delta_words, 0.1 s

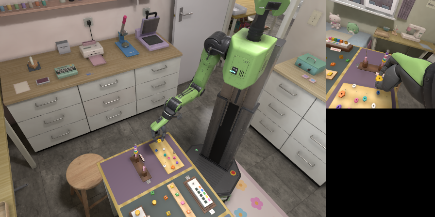R 25 996 764, 10 95 -29, -95 0 -32, 9, tips 15 29 124, 15 64 125, 7 44 67, -10 41 60. Base. Camera 1925, 3 70 71, 100 -5 0

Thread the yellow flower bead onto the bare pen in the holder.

R left 24 up 21 near 36 tipaway 0 close 9t501505499i500496499m500500500r500500500 B500500500
